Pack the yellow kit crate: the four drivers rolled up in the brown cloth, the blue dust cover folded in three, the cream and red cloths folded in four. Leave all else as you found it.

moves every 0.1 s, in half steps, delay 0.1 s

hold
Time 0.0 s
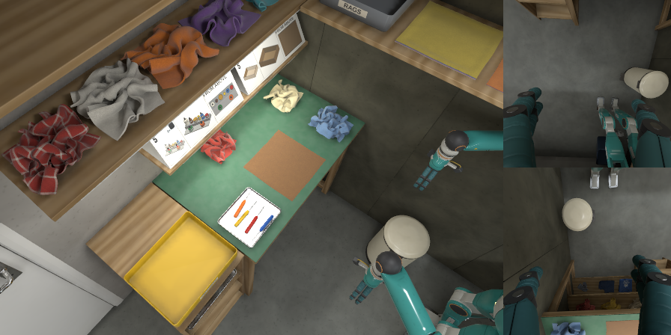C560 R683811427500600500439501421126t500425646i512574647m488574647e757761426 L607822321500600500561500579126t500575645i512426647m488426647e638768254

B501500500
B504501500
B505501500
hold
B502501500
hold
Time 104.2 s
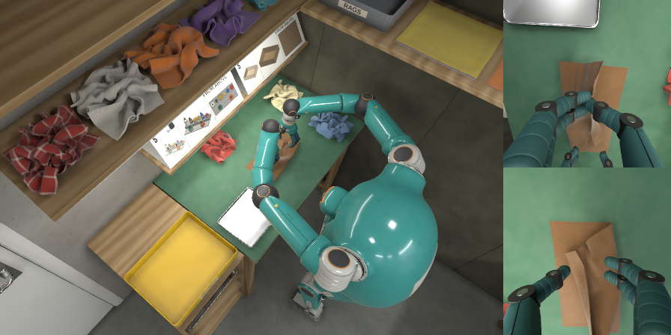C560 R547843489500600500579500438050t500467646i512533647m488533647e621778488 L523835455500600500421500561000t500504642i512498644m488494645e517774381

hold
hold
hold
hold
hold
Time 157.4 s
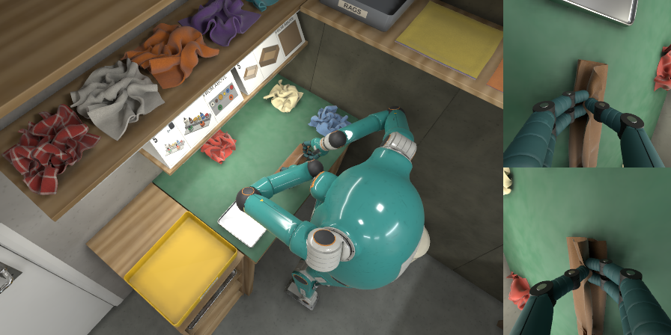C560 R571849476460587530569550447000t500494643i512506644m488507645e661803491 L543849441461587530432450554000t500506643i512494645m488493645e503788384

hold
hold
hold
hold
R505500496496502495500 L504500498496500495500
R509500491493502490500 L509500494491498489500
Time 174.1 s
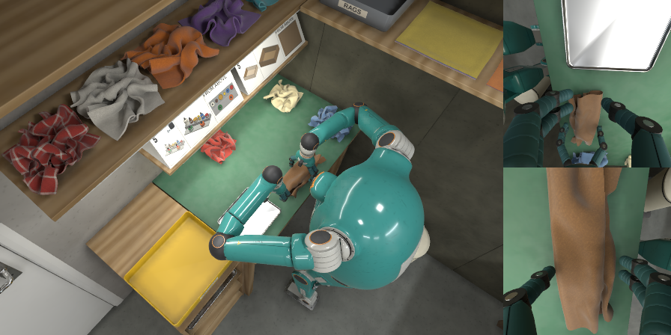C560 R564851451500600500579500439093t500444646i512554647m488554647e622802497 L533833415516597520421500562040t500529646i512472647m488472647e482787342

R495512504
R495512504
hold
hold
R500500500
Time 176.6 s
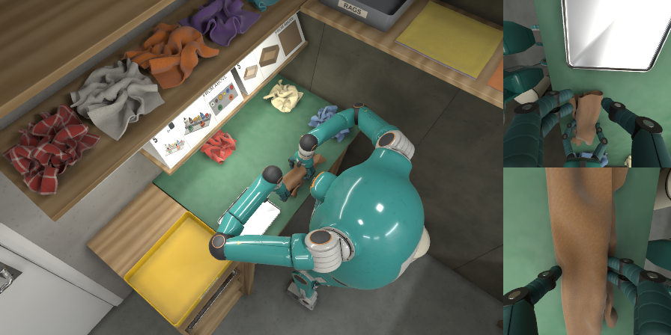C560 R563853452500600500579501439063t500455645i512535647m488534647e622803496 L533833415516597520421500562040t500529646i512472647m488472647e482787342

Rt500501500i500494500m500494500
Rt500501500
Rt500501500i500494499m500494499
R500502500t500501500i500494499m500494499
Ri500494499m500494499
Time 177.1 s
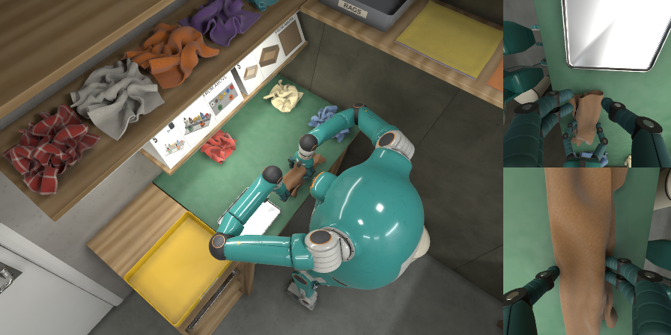C560 R563853452500600500579500439063t500451645i512532647m488531647e622803496 L533833415516597520421500562040t500529646i512472647m488472647e482787342

Rm500494500
Ri500494500
Rm500494500
Rm500493499
Ri500493499m500493499
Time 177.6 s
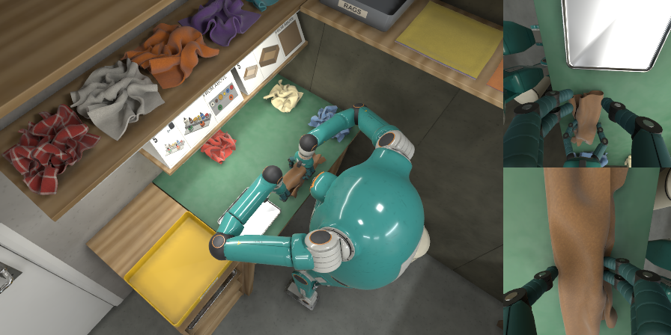C560 R563853452500600500579500439063t500449645i512529647m488529648e622803496 L533833415516597520421500562040t500529646i512472647m488472647e482787342

Ri500493499m500493499
Rt500503501m500498499
Rt500504501i500497499m500497499
Rt500509500i500495498m500494498
Rt500513500i500492498m500491498
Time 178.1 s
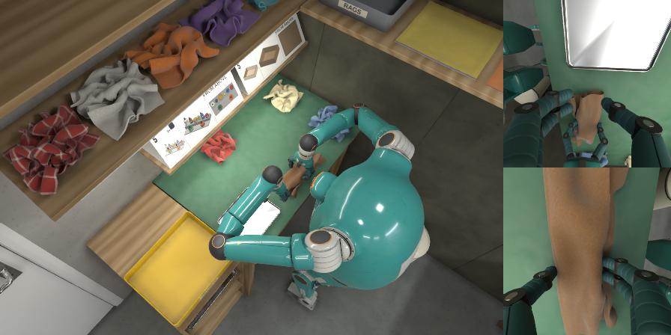C560 R563853452500600500579500439063t500448645i512528647m488528647e622803496 L533833415516597520421500562040t500529646i512472647m488472647e482787342

hold
hold
Ri500495499
Rt500506500i500494499m500493499
Rt500507500i500493499
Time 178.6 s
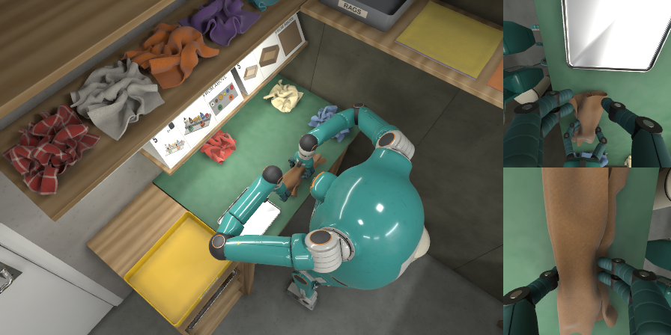C560 R563853452500600500579500439048t500458645i512523646m488523646e622803496 L533833415516597520421500562040t500529646i512472647m488472647e482787342

Rm500493499
Rt500507499m500493499
hold
Rt500508499
Ri500493498m500492498
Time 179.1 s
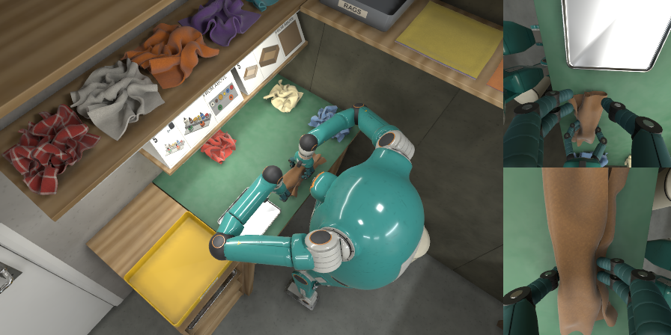C560 R563853452500600500579500439046t500459645i512522646m488522646e622803496 L533833415516597520421500562040t500529646i512472647m488472647e482787342

hold
hold
Ri500493499
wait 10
R499500502
R498494503
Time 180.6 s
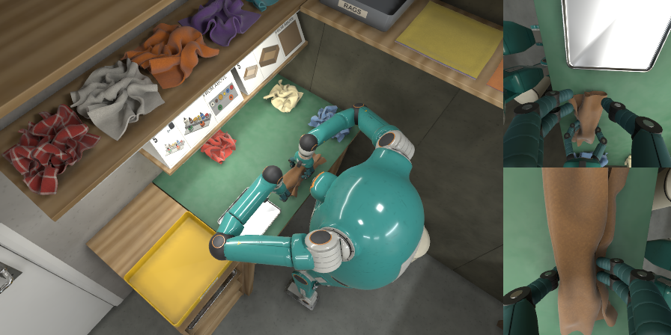C560 R563853452500600500579500439046t500459645i512521646m488521646e622803496 L533833415516597520421500562040t500529646i512472647m488472647e482787342

R496486505
R496480505t500508500i500494499m500494499
R496476505t500507500i500494499m500494500
R494476505t500506499i500495499m500495499e490476510
R490480507t500505499i500495499m500494499e488470513
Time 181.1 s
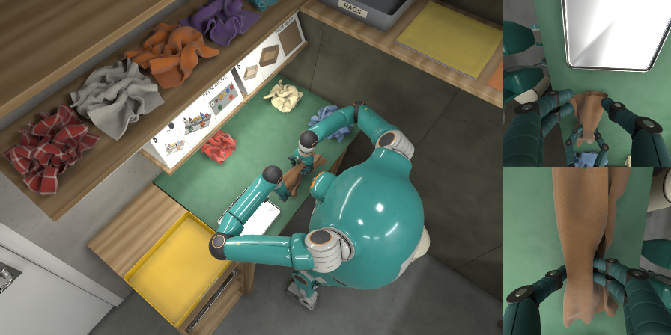C560 R562848453500600500579500439029t500468645i512513645m488513645e621801497 L533833415516597520421500562040t500529646i512472647m488472647e482787342

R486482509t500505499i500495499m500495499e487472511
R485484511m500496500e490480507
R485484511500502500500t500503500i500496500m500496500
R487486511t500503500i500497500
R485486511t500503500i500497500m500497500
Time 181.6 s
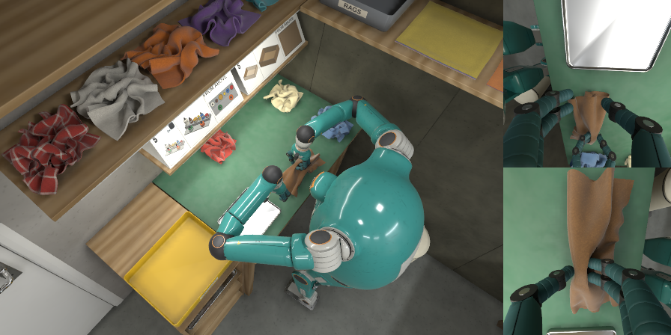C560 R558844456500600500579500438017t500473644i512508644m488507645e618795499 L533833415516597520421500562040t500529646i512472647m488472647e482787342

R483486513t500503500i500497500m500497500
R485486511t500503500i500497500m500497500
R489490509t500500501i500502502m500501502
R494494505t500502501i500500502m500499502
Ri500499502m500500502
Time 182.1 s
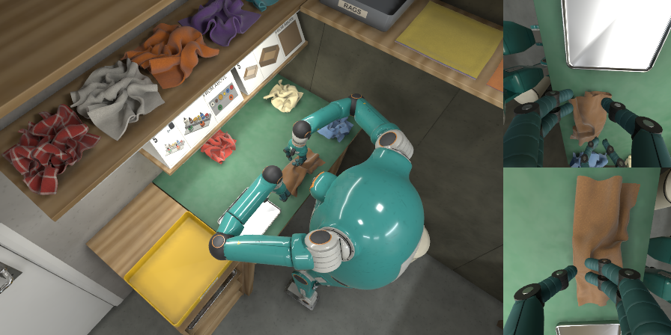C560 R555840459500600500579500438012t500477644i512505645m488504645e616792500 L533833415516597520421500562040t500529646i512472647m488472647e482787342

R500500500t500503501
R500500500t500504501
hold
Rt500505500
Rt500506500
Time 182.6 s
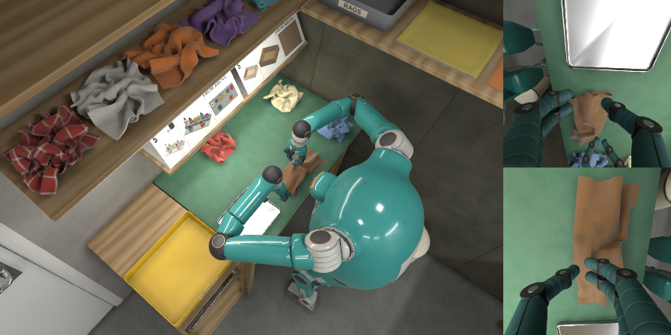C560 R555840459500600500579500438006t500481646i512504647m488504647e616792500 L533833415516597520421500562040t500529646i512472647m488472647e482787342

R500500503t500502500i500511500m500511500 L502500501t500501500i500499500m500499500
R501498508499500502500 L503500507499500502500
R504494518496500502500t500501500i500509500m500509500 L505500514t500504500i500496500m500496500
R508490530495500504500t500498500i500506500m500506500 L511502525496500502500
R511490540495500504500t500497500i500505500m500505500 L515504533495500504500
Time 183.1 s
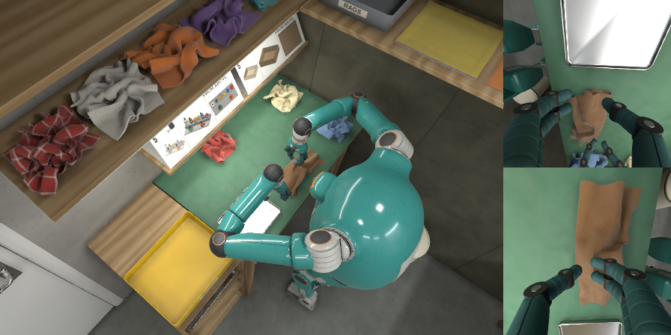C560 R555839461499600498579500438012t500485646i512513647m488513647e618791501 L534833417515597519421500561044t500531646i512470647m488470647e483787344

R512490541495500504500t500496500 L518506537495500504500t500504500i500496500m500495500
R515490541494498505500t500496500i500504500m500504500 L521508540495500504500i500496500
R518490540494498505500t500497500i500503500m500503500 L521508542t500506500i500494500m500494500
R521492542495500504500t500496500i500504500m500504500 L522508545496500505500t500504500i500496500m500497500
R522492541495500504500 L523510546495500504500t500506500i500494500m500494500
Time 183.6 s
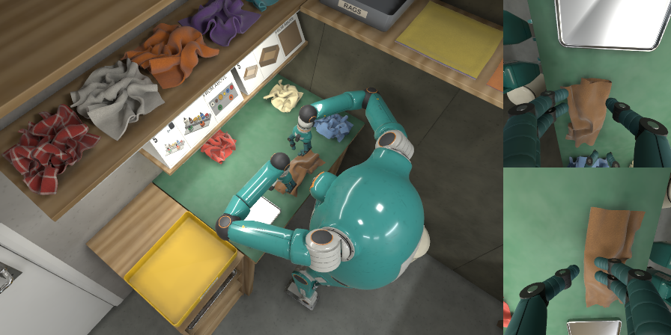C560 R559836472495600493579500439022t500480646i512519647m488519647e630787504 L539835427512598515421500562056t500537646i512464647m488464647e487787358

R524492539494500505500t500496500i500504500m500504500 L527512549495500504500i500496500m500496500
R525494538495500504500 L527514549495500504500t500506500i500494500m500493500
R523494536495500504500t500497500i500504500m500504500 L525514548496500505500m500496500
R520494534495500504500 L524516545496500505500t500505500i500494500m500494500
R521496532496500502500t500497500i500503500m500503500 L526516546495500504500t500504499
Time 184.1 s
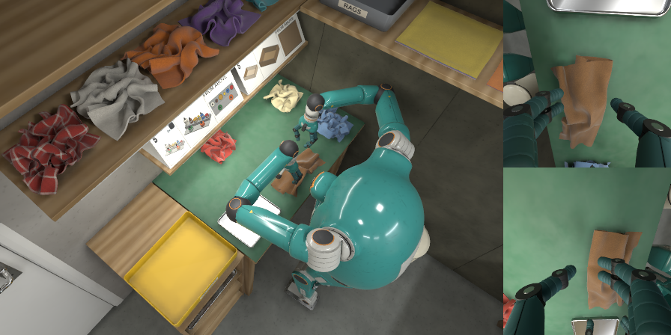C560 R566834483491599488579500439032t500475646i512524647m488524647e643781504 L546839440508599510421500562069t500544646i512457647m488457647e495787374

R522496531498500503500t500498500 L526518546495498504500t500505499i500495499m500495499
R524498532498500503500t500497500i500502500m500502500 L526520546496500505500t500505500i500495500m500495500
R522498531496500502500 L525518548498500503500t500504500
R521498530496500502500i500502500m500502500 L524518545498500503500t500503500i500496500m500496500
R515498523498500503500 L519514536498500503500t500502500
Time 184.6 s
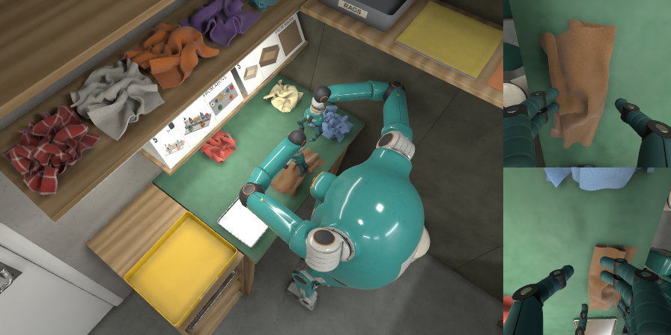C560 R572833491489598485579500439038t500471646i512527647m488527647e652777503 L552844453504600505421500561082t500550646i512451647m488451647e506787388

R511498515 L514510525
R507498507
L502502504
L500500500
hold
L500502500
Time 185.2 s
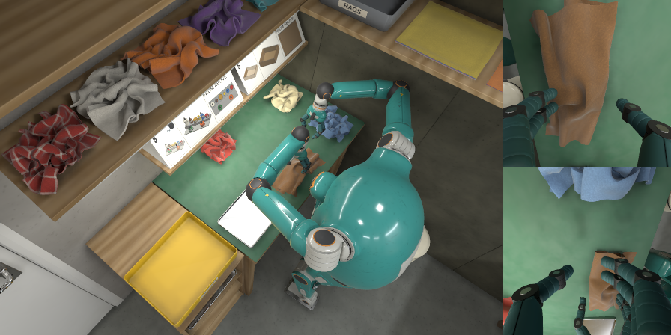C560 R574833494487598484579500439040t500471646i512528647m488528647e656774503 L555846457503600504421500561086t500552646i512449647m488449647e512787393

L499508502497500500500
L497516500496500502500
L498518499496500502500
L500520500496500502500
L500520500496500505500
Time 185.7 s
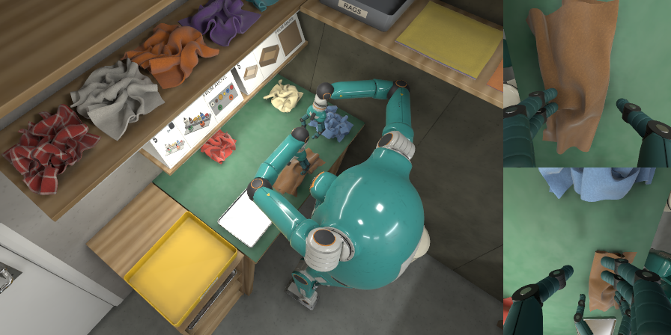C560 R574833494488598484579500439040t500471646i512528647m488528647e655774503 L555849457502600502421500561086t500552646i512449647m488449647e513788393

L497516500
L500508500499500502500
L500504500
hold
hold
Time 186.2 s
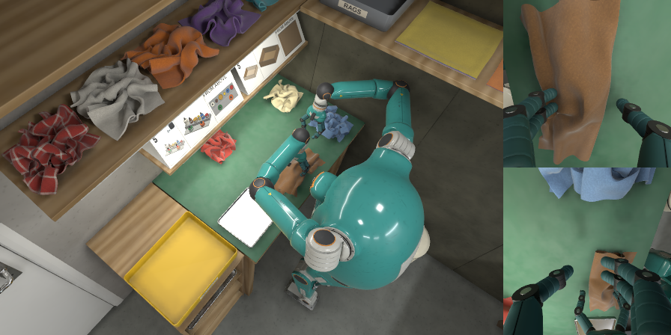C560 R574833494487598484579500439040t500471646i512528647m488528647e655774503 L554852457500600500421500561086t500552646i512449647m488449647e515788394

hold
hold
hold
L500502500
L500506500i500501500m500501500
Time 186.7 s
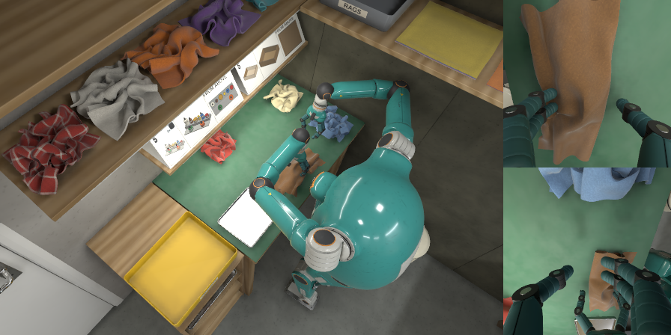C560 R574833494487598484579500439040t500471646i512528647m488528647e655774503 L554852457500600500421500561086t500552646i512449647m488449647e515788394

L500508500
L498510499
L500508500
L499508502
L499506502
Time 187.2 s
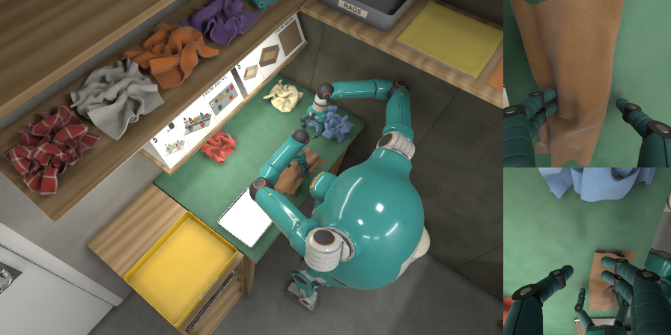C560 R574833494488598484579500439040t500471646i512528647m488528647e655774503 L554854457500600500421500561086t500552646i512449647m488449647e515789394

L500504500
hold
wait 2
Lt500497500i500503500m500504500
Lt500495500i500505500m500505500
Li500505500m500505500
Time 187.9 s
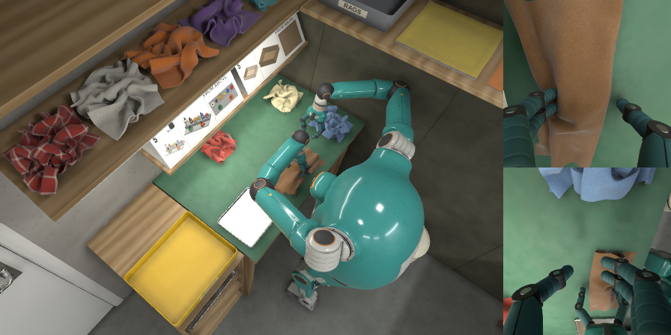C560 R574833494488598484579500439040t500471646i512528647m488528647e655774503 L554854457500600500421500561085t500552646i512449647m488449647e515790394

Li500505500m500505500
Li500505500m500505500
Lt500499500i500505500m500505500
Lt500503500i500505500m500505500
Li500505500m500505500
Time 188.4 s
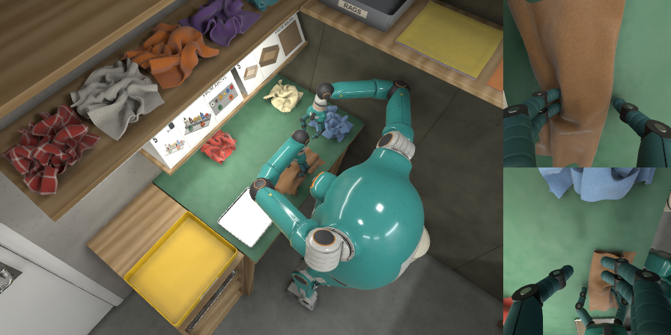C560 R574833494487598484579500439040t500471646i512528647m488528647e655774503 L554854457500600500421500561076t500547646i512455647m488454646e515790394

Li500505500m500505500
Li500505500m500505500
Li500505500m500505500
Li500505500m500505500
Li500505500m500505500
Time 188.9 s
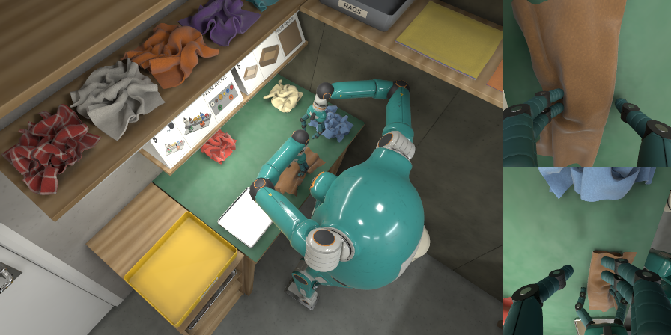C560 R574833494487598484579500439040t500471646i512528647m488528647e656774503 L554854457500600500421500561074t500550646i512459647m488458646e515790394

Li500505500m500505500
Li500505500m500505500
Li500505500m500505500
Li500505500m500505500
Li500505500m500505500
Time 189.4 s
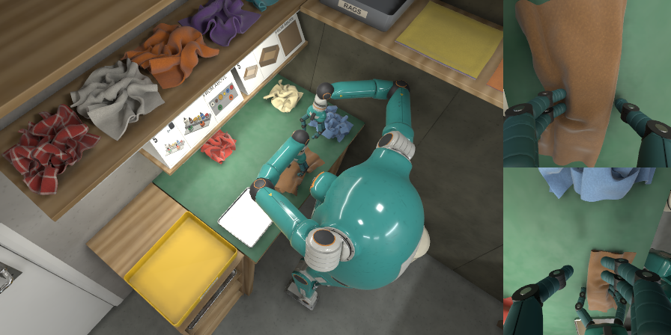C560 R574833494487598484579500439040t500471646i512528647m488528647e656774503 L554854457500600500421500561071t500550646i512462647m488462647e515790394

Li500505500m500505500
Li500505500m500505500
Li500505500m500505500
Li500505500m500505500
Li500506500m500505500
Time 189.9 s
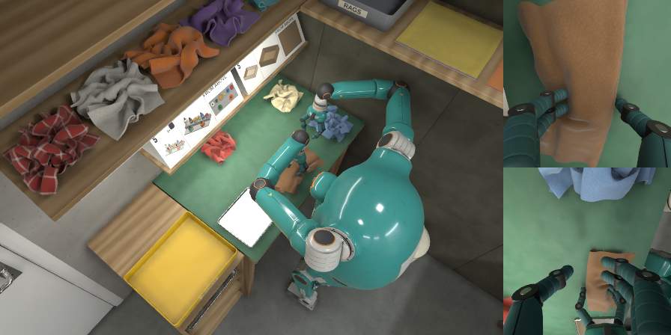C560 R574833494487598484579500439040t500471646i512528647m488528647e656774503 L555854457500600500421500561067t500550646i512465647m488465647e515790394

Lm500506500
L497502500500498500500i500506500
Li500506500m500506500
L499502502500500500500i500506499m500506499
Li500507499m500506499
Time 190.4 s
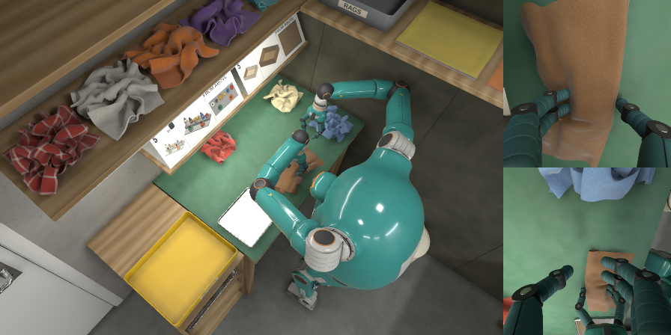C560 R574833494487598484579500439040t500471646i512528647m488528647e656774503 L555854457500600500421500561065t500550646i512468647m488469647e515790394

Lm500507499
Li500506500
hold
Li500506500m500506500
L497502500i500507499
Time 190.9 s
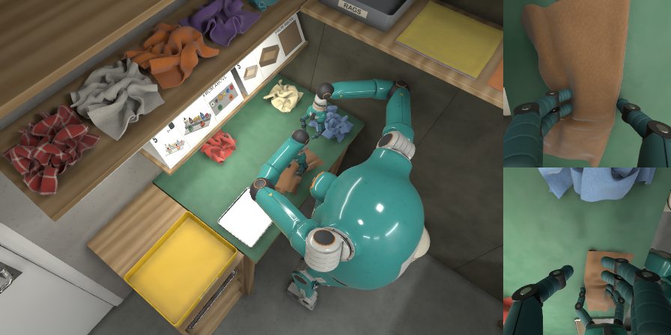C560 R574833494487598484579500439040t500471646i512528647m488528647e655774503 L555854457500600500421501561063t500552645i512471647m488471647e515790394

Lm500506499
Lt500497500i500503499m500502499
Lt500488500i500508498m500508498
Lt500479499i500514496m500514496
Lt500472497i500520494m500520494
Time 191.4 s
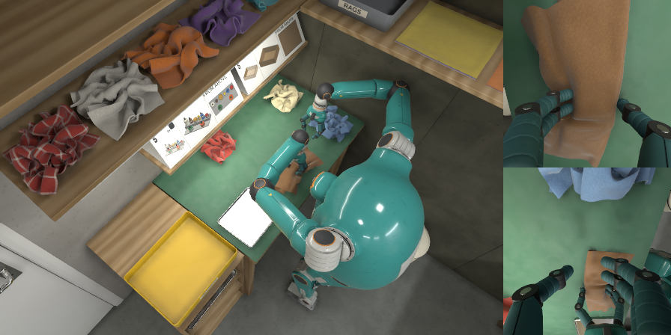C560 R574833494487598484579500439040t500471646i512528647m488528647e655774503 L554854457500600500421500561062t500552645i512472647m488472647e515790394

Lt500477496i500518494m500518494
Lt500478496i500517495m500517495
Lt500487498i500512499m500512499
Lt500492499i500509500m500508500
R499500502 Lt500497500i500505501m500505501
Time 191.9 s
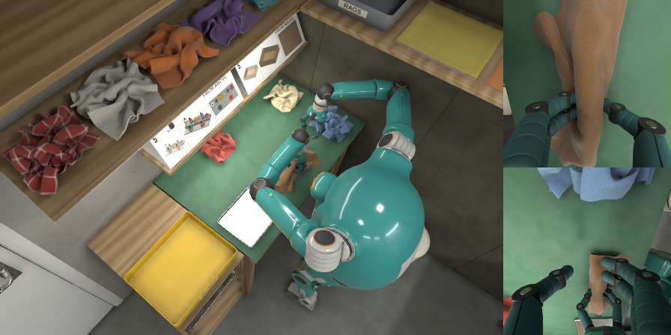C560 R574833494488598484579500439040t500471646i512528647m488528647e655774503 L554853458500600501421500561017t500526642i512491642m488491642e515789394

Lt500501502i500503502m500502502
Lt500503502i500501502
Lt500501502i500503501
Lt500500501i500503500
hold
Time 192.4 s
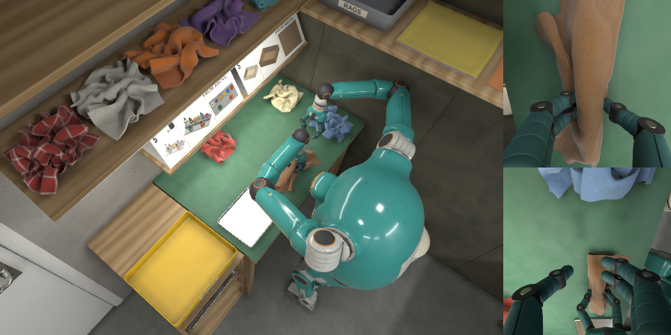C560 R574833494488598484579500439040t500471646i512528647m488528647e655775503 L554853458500600501421499561020t500529644i512491646m488492645e515789394

hold
hold
hold
hold
hold
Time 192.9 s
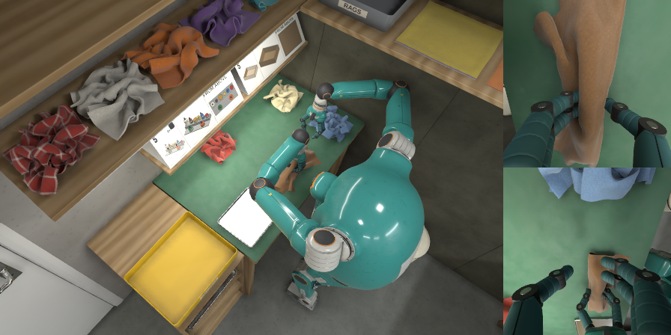C560 R574833494487598484579500439040t500471646i512528647m488528647e655774503 L554853458500600501421499561023t500532645i512491646m488491645e515789394

hold
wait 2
L501510498
L501508498
L501506498
L501504496
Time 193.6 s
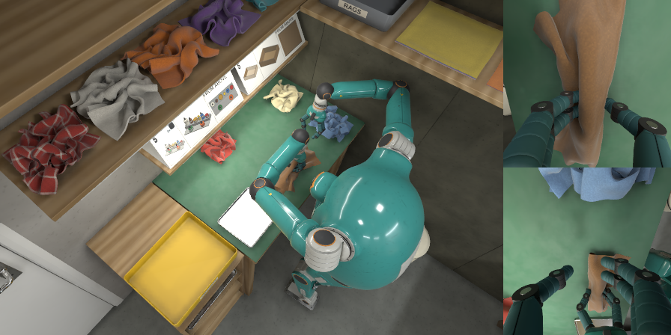C560 R574833494488598484579500439040t500471646i512528647m488528647e655774503 L554853458500600501421499561023t500532645i512491646m488491645e515789394

hold
L501502498
L501502498
L501502498i500503499
hold
